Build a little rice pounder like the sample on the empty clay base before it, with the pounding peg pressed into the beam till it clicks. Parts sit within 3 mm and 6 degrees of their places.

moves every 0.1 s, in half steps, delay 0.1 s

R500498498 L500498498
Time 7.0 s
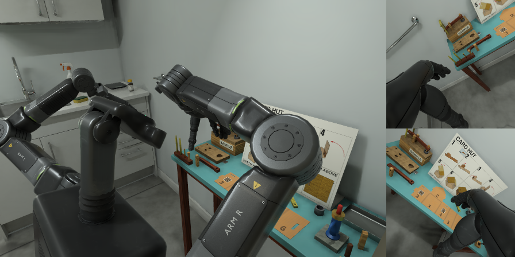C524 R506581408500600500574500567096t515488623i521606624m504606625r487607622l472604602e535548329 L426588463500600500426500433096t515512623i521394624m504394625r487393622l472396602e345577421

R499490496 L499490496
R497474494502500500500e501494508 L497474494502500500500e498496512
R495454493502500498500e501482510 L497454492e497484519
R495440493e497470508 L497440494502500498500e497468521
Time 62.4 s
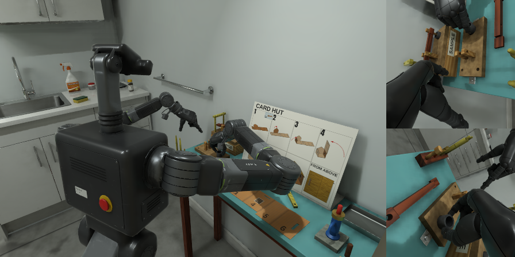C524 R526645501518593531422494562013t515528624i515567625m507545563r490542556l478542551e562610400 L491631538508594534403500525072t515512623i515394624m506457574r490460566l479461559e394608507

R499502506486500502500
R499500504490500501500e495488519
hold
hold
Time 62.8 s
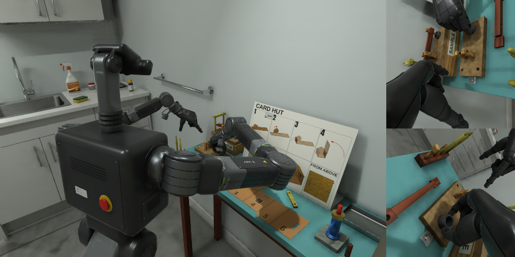C524 R526647501516596523422498563013t515528624i515568625m507545563r490542556l478542551e561608404 L491631538508594534403500525072t515512623i515394624m506457574r490460566l479461559e394607507

hold
hold
R500500500498500500500
R500504500496500501500
R498506500496500501500
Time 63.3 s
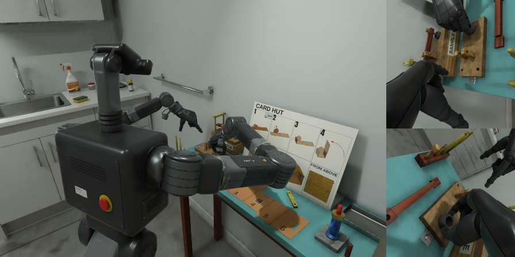C524 R526647501516596522422499563013t515528624i515568625m507545563r490542556l478542551e561608404 L491631538508594534403500525072t515512623i515394624m506457574r490460566l479461559e394607507

R498506500496500503500
R500504498
R500500498498500500500
hold
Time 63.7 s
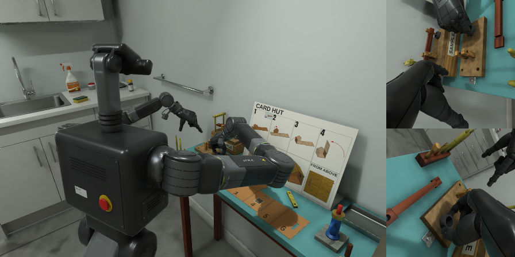C524 R526648502515597519422499563013t515528624i515567625m507545563r490542556l478542551e560608405 L491631538508594534403500525072t515512623i515394624m506457574r490460566l479461559e394607507

hold
Rt501507499i501493499
Rt500502500i500498500
Rt500499500i500501500
Rt500499500i500501500
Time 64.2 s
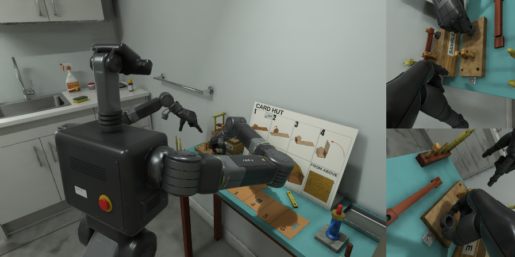C524 R526648502515597519422500563014t514528624i515568625m507545563r490542556l478542551e560608406 L491631538508594534403500525072t515512623i515394624m506457574r490460566l479461559e394607507

Rt500498500i500502500
Rt500497500i500503500
Rt500492500i500507500m500499502r500499501l500499501
Rt501490500i500509500m500499505r500497503l500500503
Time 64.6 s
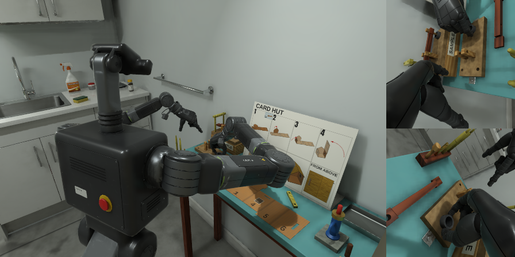C524 R526648502515597519422500563017t514525624i515570625m507545563r490542556l478542551e560608406 L491631538508594534403500525072t515512623i515394624m506457574r490460566l479461559e394607507

Rt502490500i501509500m500500506r500499506l500499504
Ri501507500m500500506r500499505l501498506
Rt501500500i501506500m500500505
Rt500502500m500499505r500500502l500500502
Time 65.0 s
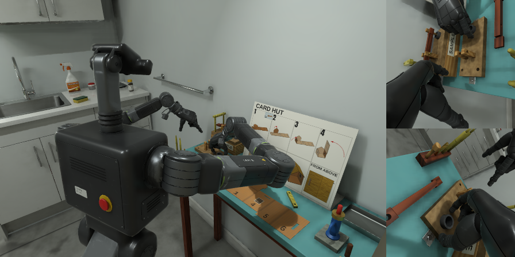C524 R526648502515597519422500563032t515515624i515579625m507544570r490540562l478540557e560608406 L491631538508594534403500525072t515512623i515394624m506457574r490460566l479461559e394607507

Ri500502501r500500502l500500502
Rr500500502
Ri500500501r500500502
Rl501499501
R500498500r500500501 L497494496t500495501i500505501
R500492500i499500500 L494486489t500489502i500510502
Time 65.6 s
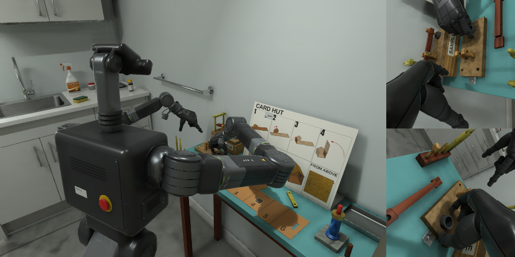C524 R526648502515597519422500563029t515517624i515579626m507544574r490540565l479539559e560608406 L491631538508594534403500525072t515512623i515394624m506457574r490460566l479461559e394607507

R500482500500502500500i499499500 L488474475504502499500t500488501i500512501
R500468498498504502500i500498500 L482466460506504497500t500488500i500513500
R500460498497512508500i500497500 L473460441510504497500t500490500i500511500
R502462498494522515500 L465462426512504496500t500489500i500512500
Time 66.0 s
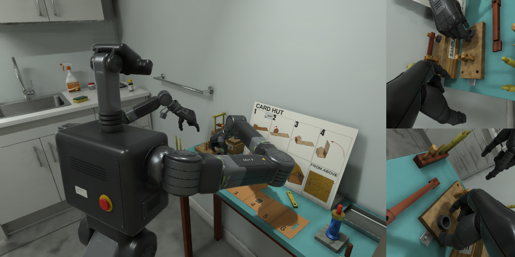C524 R526645502514597518423499564029t515517624i515579626m507544574r490540566l479539560e560607406 L489627534510593536403500526051t515499625i515409625m506457574r490460566l479461559e392607507

R504466499491534523500 L462470415512504496500t500488500i500512500
R506470499488542528500 L459484411512504496500t500490500i500512500
R506472501486546532500 L462500419512504496500t500491500i500512500
R506474499484548533500 L468514430510504497500t500491500i500505500
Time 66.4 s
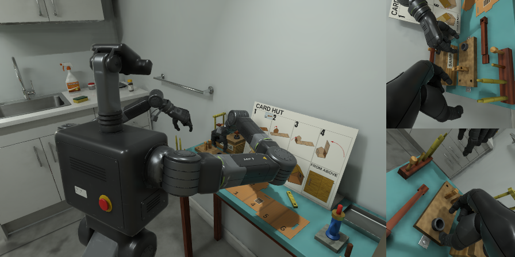C524 R527639501503599511438494578028t515517624i515577626m507544574r490540566l479539560e561605405 L482621519513589543404500528029t515485625i515424625m506457574r490460566l479461559e383607506

R506474499484548533500 L479520449506502499500t500491500i500505500
R506476499486548532500e507490491 L487518467t501492498i501512497m500500499r500499499l500500499
R506476499486548532500 L494512483502502500500t500499500i500502500m500499500r500499500l500501500
R508476497486546532500 Lt500495499i500504499l500501500
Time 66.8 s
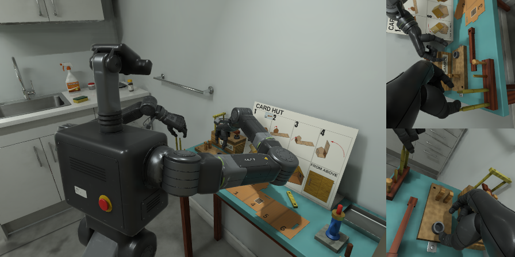C524 R527634501483599503468492594028t515517624i515577626m507544574r490540566l479539560e562604404 L478625508515587547405500530014t516474624i516434625m506457574r490460566l479461559e377610505

R505476495486542530500 L498502498500500500500t501482495i502515495m500500498r500500498l500500498
R503480495490538526500 L500498500t500499500i499500500m500501500r500501500l500499500
R502484498493530521500 Li498492502m500500501r500500501
R502488498494520515500 Lt499510503i498488503
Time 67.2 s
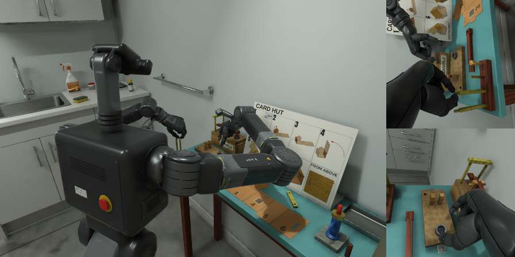C524 R528630501464593502498497600028t515517624i515577626m507544574r490540566l479539560e563603401 L478626508515587547405500530000t516463622i517445622m506457573r490460565l479461558e377610504

R500492498497510508500
R500496498498504502500
hold
hold
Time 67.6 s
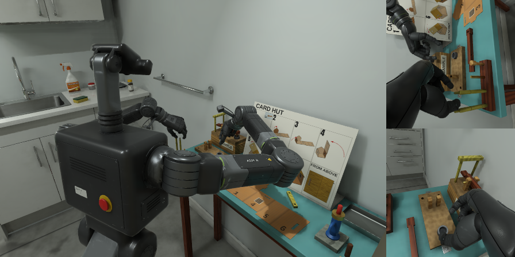C524 R528629501458591503507500600028t515517624i515577626m507544574r490540566l479539560e564603400 L478626508515587547405500530014t515473625i515433625m506456574r490459566l478461559e377610505

hold
hold
L498502498
L498508498
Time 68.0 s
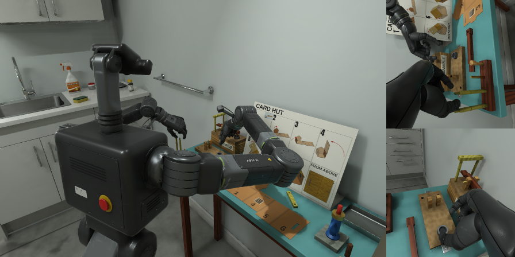C524 R528629501458591503507500600028t515517624i515577626m507544574r490540566l479539560e564603400 L478626508515587547405500530014t515473625i515433625m506456574r490459566l478461559e377610505

L498518498e494502499
L500524498
L500520498502500500500
L500514498
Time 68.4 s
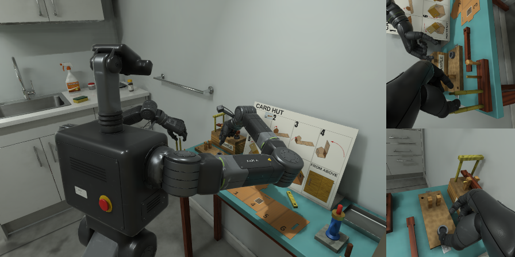C524 R528629501458591503507500600028t515517624i515577626m507544574r490540566l479539560e564603400 L478629508515587547405500530014t515473625i515433625m506456574r490459566l478461559e376611504

L498506498
hold
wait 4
L502498498
hold
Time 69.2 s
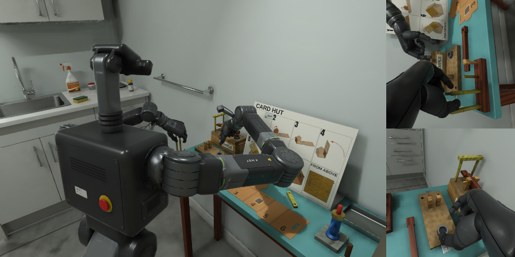C524 R528629501458591503507500600028t515517624i515577626m507544574r490540566l479539560e564603400 L478631508515587548405500530014t515473625i515433625m506456574r490459566l478461559e375612504

hold
hold
Lt500495500i500502500
Lt500493499i500504500
Li500504500
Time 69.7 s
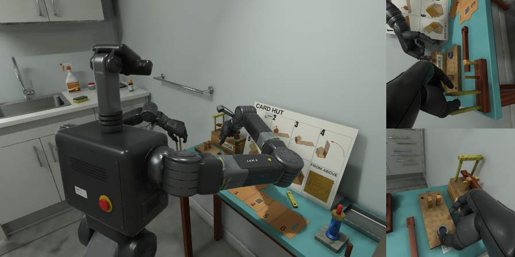C524 R528629501458591503507500600028t515517624i515577626m507544574r490540566l479539560e564603400 L478631508515587548405500530013t515472625i515434625m506456574r490459566l478461559e376612504

Lt500495500i500505500
Li501505500
Lt500497500i501505500
Lt500496500i501505500
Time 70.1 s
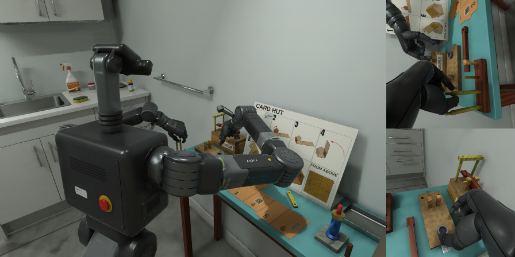C524 R528629501458591503507500600028t515517624i515577626m507544574r490540566l479539560e564603400 L478631508515587548405500530003t515465624i515439625m506456574r490459566l478461559e376612504

Lt500496500i500505500
Lt500499500i500501500
Lt500496498i500504498m500500498r500500498l501500499
L498496498i501504498m500500497r500500497l501500498
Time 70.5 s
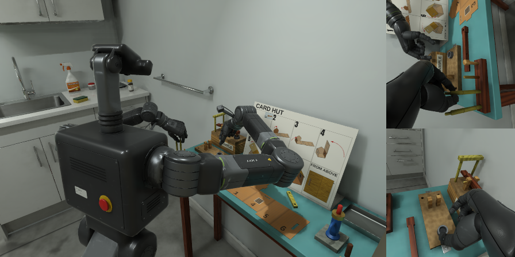C524 R528629501458591503507500600028t515517624i515577626m507544574r490540566l479539560e564603400 L478631508515587548405500530000t515464625i516443626m506456574r490459566l478461559e376612504

L498492498t501494499i501506499m500500497l500500497
L500486498m500500497r500500497
L504478501m500500497l500500498
L513470506502500500500r500499498
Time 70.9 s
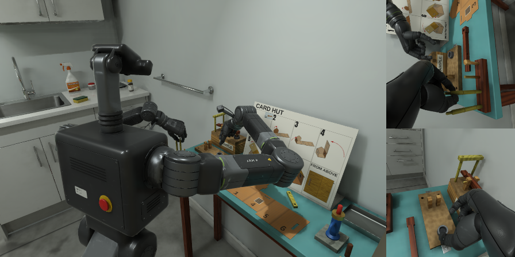C524 R528629501458591503507500600028t515517624i515577626m507544574r490540566l479539560e564603400 L478630508515587548405500530000t515463625i516443626m506456571r490460563l479460557e376611504

L535470519508500499500
L559478530512500498500
L581486543516500498500
L594488553518500495500
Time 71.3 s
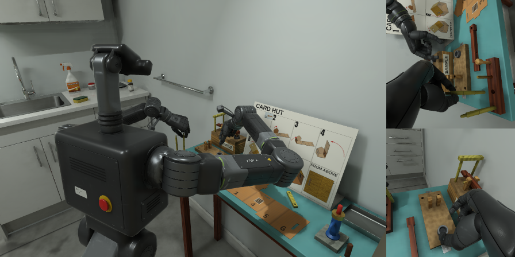C524 R528629501458591503507500600028t515517624i515577626m507544574r490540566l479539560e564603400 L484625512516584551405499530000t515463625i516443626m506456569r490459561l479460555e383609506

L599492555520500495500
L594496553518500495500
L579502543516500496500
L562506536514500496500
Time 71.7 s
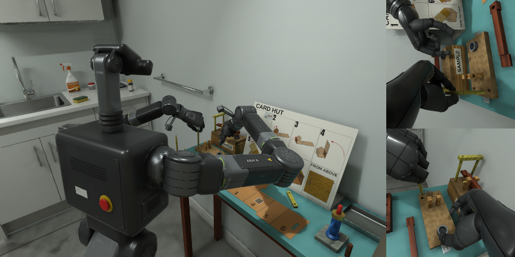C524 R528629501458591503507500600028t515517624i515577626m507544574r490540566l479539560e564603400 L503624523517578560405498530000t515463625i516443626m506456569r490459561l479460555e399608506

L538508523
L518508512506500499500
L505504503
hold
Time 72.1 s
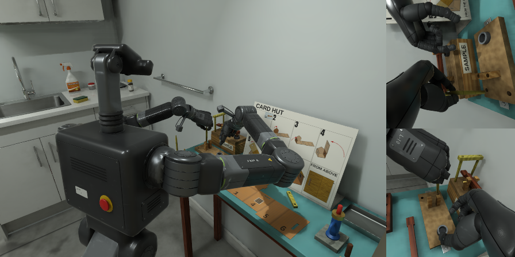C524 R528629501458591503507500600028t515517624i515577626m507544574r490540566l479539560e564603400 L512625528518574565405497530000t515463625i516443626m506456569r490459561l479460555e407608505

hold
L498498500
hold
L498498500500500498500
L498500498499500496500
L496504501499502494500
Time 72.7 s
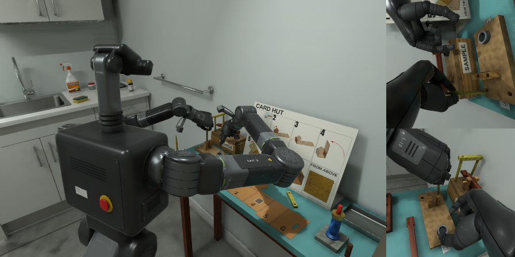C524 R528629501458591503507500600028t515517624i515577626m507544574r490540566l479539560e564603400 L513626528518574565405497530000t515463625i516443626m506456569r490459561l479460555e407609505

L494506501497502492500
L494508501
L496506501497500496500
L498504498
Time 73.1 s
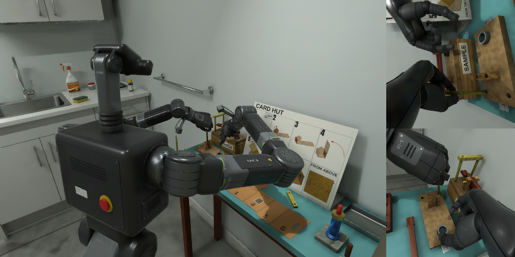C524 R528629501458591503507500600028t515517624i515577626m507544574r490540566l479539560e564603400 L512627529521574564405501530000t515463625i516443626m506456569r490459561l479460555e405611505

L497502496
hold
L498498498496500501500
L499498504490500501500
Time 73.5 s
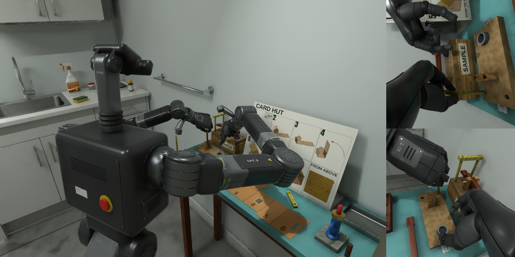C524 R528629501458591503507500600028t515517624i515577626m507544574r490540566l479539560e564603400 L512628528522574564405502530000t515463625i516443626m506456569r490459561l479460555e405612505

L499496510486500502500
L500498514486500502500
L500498514486500502500
L500498514484500502500
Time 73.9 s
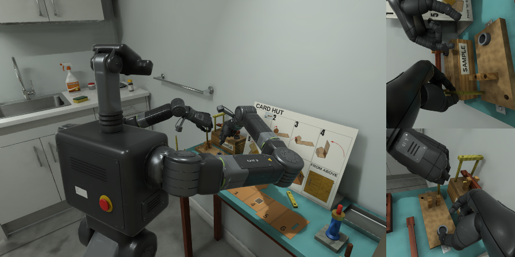C524 R528629501458591503507500600028t515517624i515577626m507544574r490540566l479539560e564603400 L512628530521579558405503530000t515463625i516443626m506456569r490459561l479460555e406610505

L500498514484500502500
L502498512488500502500
L499498508492500501500
L499498504
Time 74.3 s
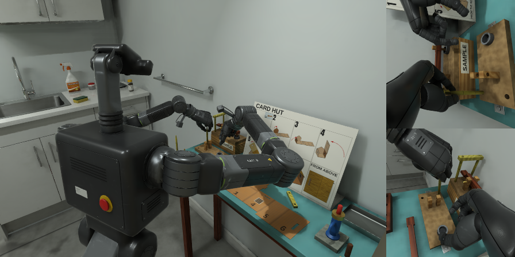C524 R528629501458591503507500600028t515517624i515577626m507544574r490540566l479539560e564603400 L513629532519585550405505530000t515463625i516443626m506456569r490459561l479460555e408609505

hold
hold
hold
L498502500498500498500
L496506501496500499500
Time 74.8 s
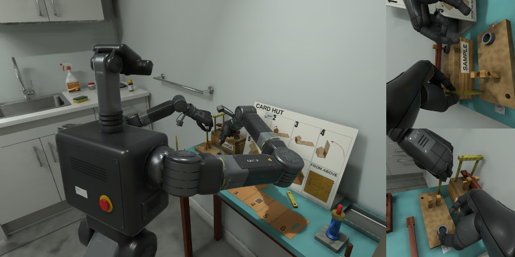C524 R528629501458591503507500600028t515517624i515577626m507544574r490540566l479539560e564603400 L513629533519585548405505530000t515463625i516443626m506456569r490459561l479460555e408609505

L496508503496500499500
L496508503496500499500
hold
hold
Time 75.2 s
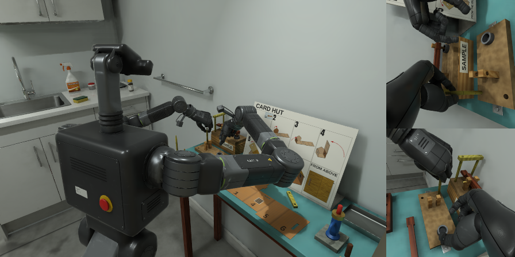C524 R528629501458591503507500600028t515517624i515577626m507544574r490540566l479539560e564603400 L513631534520587546405506530000t515463625i516443626m506456569r490459561l479460555e408610505

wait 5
Lt500497499i500503499
Lt501500500i500501500
Lt500501500i500499500
Lt500502500i500498500
L496498499t500502500i500498500
Lt500503500i500497500
Lt500505500i499494500m500500502r500500502l500500502
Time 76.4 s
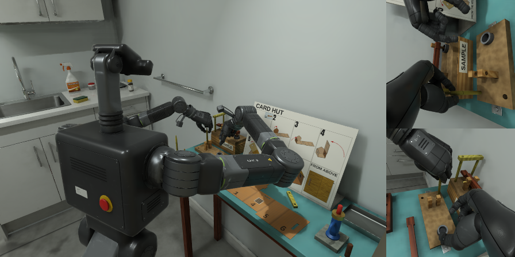C524 R528629501458591503507500600028t515517624i515577626m507544574r490540566l479539560e564603400 L513631534520587545405507530002t515465625i516442626m506456569r490459561l479460555e408610505

Li499495499m500501503
Lt500502499i499497499m500501504l500501502
Lm500500502r499500502l500500502
Lm500500502
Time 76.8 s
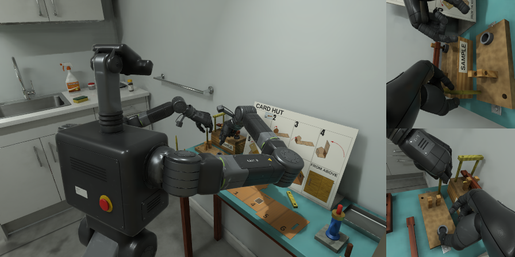C524 R528629501458591503507500600028t515517624i515577626m507544574r490540566l479539560e564603400 L512631534520587545405507530008t515470625i515437625m507457572r490459563l479461557e408610505

Lr500500502l500500502
Lr500501501
Li500501500r500501501
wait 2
R495500497500504498500t499504500i500493499 L498492498
R491504493500512498500 L498482498
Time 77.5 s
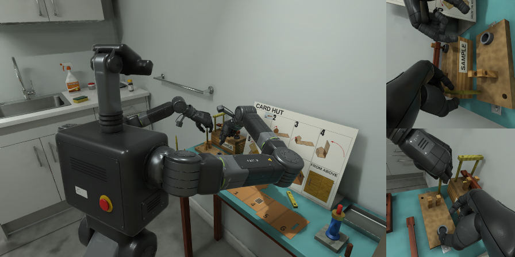C524 R528629501458591503507500600028t515517624i515576626m507544574r490540566l479539560e564603400 L512631534520587545405507530008t515470624i515437625m507457574r490460566l478461560e408610505

R484510486497522494500t500504500 L495466495e499478506
R477518479495532493500t500504500i500498500 L488456488
R470524472494542489500t500501500 L477454481
R463530467492550487500t501505499i501494499m500500499r500501499l500500498 L470462474
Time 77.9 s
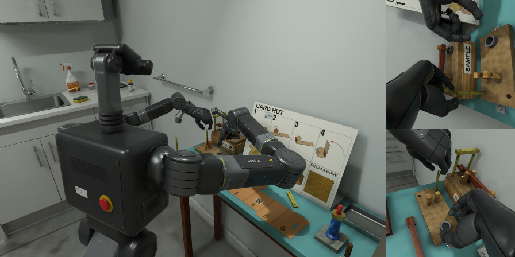C524 R525632498462592507524502597020t515522624i515570625m507544574r490540566l479539560e565603398 L511625532520587545405507530008t515470624i515437625m507457574r490460566l478461560e407607506

R459530467492554487500t500501500i501500500m499500500r499500500l500500499 L464476473
R459532467492558487500t500504500i500497500e486508532 L460488475
R459532469494558487500t500500501i499502501m500500501r500500501l500500501 L465496483
R461532469494554487500t500502500i500498500 L474500488
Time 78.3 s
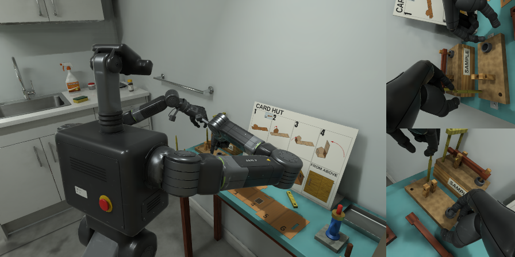C524 R519639492475596514557503582015t515525624i515568625m506543574r490540565l479539559e563605400 L505621527520587546405507530008t515470624i515437625m507457574r490460566l478461560e401606507

R466534473494546489500t500499500i500502500
R475534479495538491500i500501500
R482528486495526495500
R489520492495514497500
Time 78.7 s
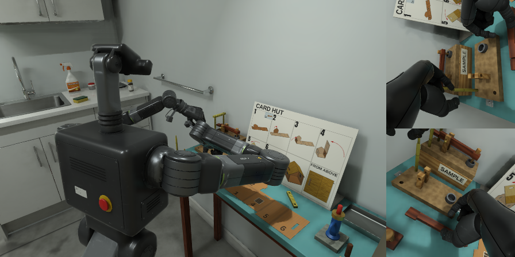C524 R513645487486597518579500561016t515525624i515569625m506543574r490540566l479539560e558609409 L502621526520587545405507529008t515470624i515437625m507457574r490460566l478461560e398606507

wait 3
R500498498
hold
Lt500501501i500498501
Lt500510502i499487502
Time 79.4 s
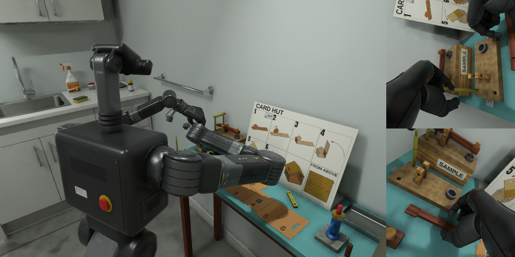C524 R512647487488598517581500558017t515525624i515569625m506543574r490540566l479539560e556610412 L502621526520587545405507530008t515470624i515437625m507457574r490460566l478461560e398606507

Lt500525502i499473501
Lt500535499i500465498
Lt501532497i501471497
hold
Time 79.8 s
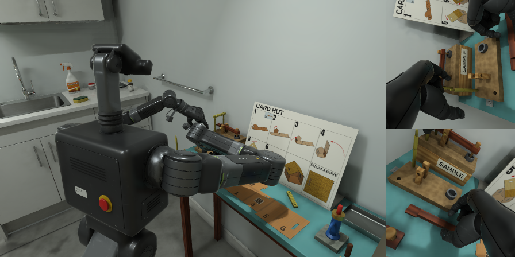C524 R512647487488598517581500558017t515525624i515569625m506543574r490540566l479539560e556610412 L502621526520587545405507530054t515499626i514404626m507457574r490460566l478461560e398606507

Lt500508498
hold
hold
R500504498
R500510498
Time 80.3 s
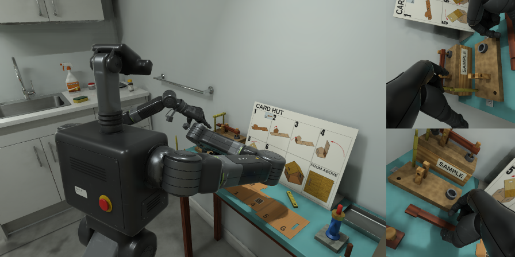C524 R512647487488598517581500558017t515525624i515569625m506543574r490540566l479539560e556610412 L502621526520587545405507530071t515512623i515395624m507457574r490460566l478461560e398606507

R500518498
R500522500502500500500
R500522500
R500514500e500502498
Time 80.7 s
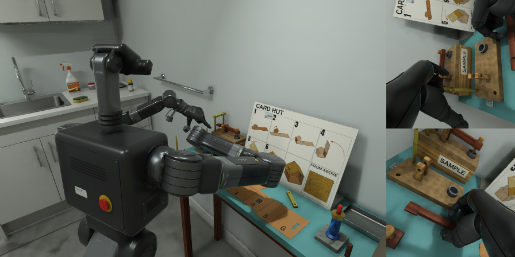C524 R513651487488598517581500558017t515525624i515569625m506543574r490540566l479539560e556612411 L502621526520587545405507530071t515512623i515395624m507457574r490460566l478461560e398606507

R500506498
hold
hold
Rt500503500i500498500 Lt500497501i499503501
Rt500505500i500495500 Lt500492501i499508501
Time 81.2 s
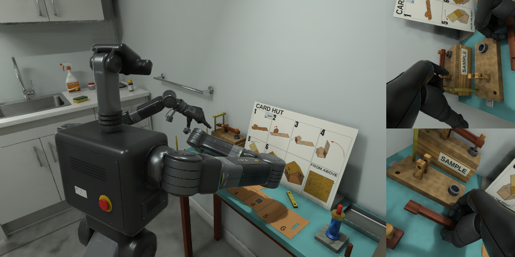C524 R513653487488598517581500558016t515525624i515569625m506543574r490540566l479539560e556613410 L502621526520587545405507530071t515512623i515396624m507457574r490460566l478461560e398606507

Lt500489501i500512501
Rt500505500i500495500 Lt500488500i500512497
Rt500504500i500495500 Lt500490497i500511491
Rt499504500i500495500 Lt500490491i500512484
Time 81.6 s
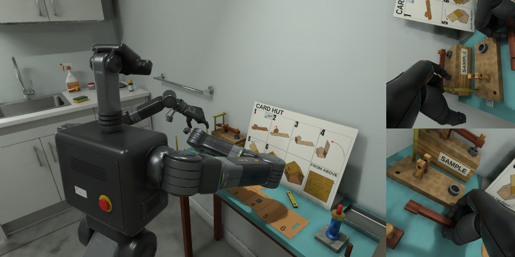C524 R513653487488598517581500558009t515530625i516563626m506543574r490540566l479539560e556613410 L502621526520587545405507530050t515499624i515411624m507457574r490460566l478461560e398606507

Rt499505500i500495500 Lt501488483i501511486
Rt500505500i501495500 Lt501491486i502510492
Rt500501500i501497500 Lt501490491i502510497
Rt500505498i501495498m500500499r500500499l500500499 Lt501489497
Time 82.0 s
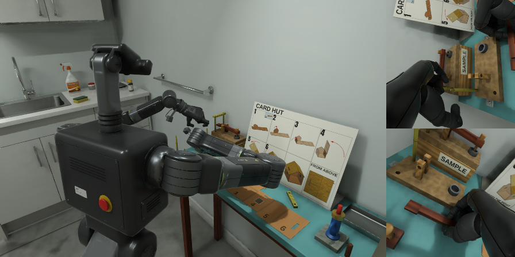C524 R513653487488598517581500558004t515533625i516559626m506543574r490540566l479539560e556613410 L502621526520587545405507530028t516485608i516426608m507457574r490460566l478461560e398606507

Rt500509497i501491497m500500497r500500497l500500498 Lt501489499i500505500
Rt501511496i501490496l501500497
Rt501512497m500500497r500500497 Lt499503499i500502499m500500499l501500499
Rt501510497i502492497m500500497r500500497l501501497 Lt499506500i500502500m499500500l501500500
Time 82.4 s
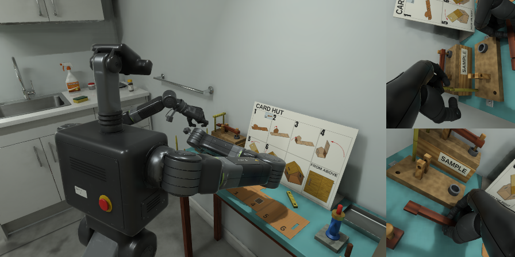C524 R513653487488598517581500558002t515533624i516558625m507544572r490540563l479539557e556613410 L502621526520587545405507530013t517473606i517433608m507457574r490460566l478461560e398606507

Rt501506499i501495499m500500497r500500497 Lt500499500i500502500
Rt500505499i500496499m500500497l500500498 Lt501497500m500500501
Rm500500497r499501498l500501499 L498498498t501496500
Rm500500499r499501499 Lt500500499i500501500
